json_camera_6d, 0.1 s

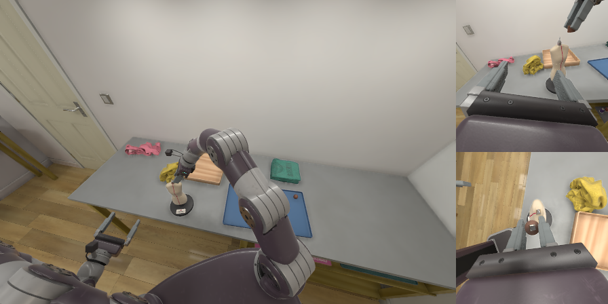R -251 127 755, -54 65 53, -11 -68 72, 28. L -432 284 643, 13 -63 77, 92 36 14, 94. Base. Head -18 44. Camera 915, 0 -72 -69
{"right": {"position": [-0.251, 0.127, 0.755], "rotation": [-0.833, -0.330, -0.444, -0.114, -0.684, 0.720], "gripper": 0.028}, "left": {"position": [-0.432, 0.284, 0.643], "rotation": [0.362, -0.690, -0.627, 0.924, 0.357, 0.140], "gripper": 0.094}, "base": [0.000, 0.000, 0.000], "head": [-0.318, 0.759]}

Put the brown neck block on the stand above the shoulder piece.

{"right": {"position": [-0.277, 0.121, 0.760], "rotation": [-0.832, -0.329, -0.446, -0.114, -0.686, 0.719], "gripper": 0.025}, "left": {"position": [-0.433, 0.284, 0.643], "rotation": [0.363, -0.688, -0.628, 0.923, 0.358, 0.141], "gripper": 0.094}, "base": [0.000, 0.000, 0.000], "head": [-0.318, 0.759]}
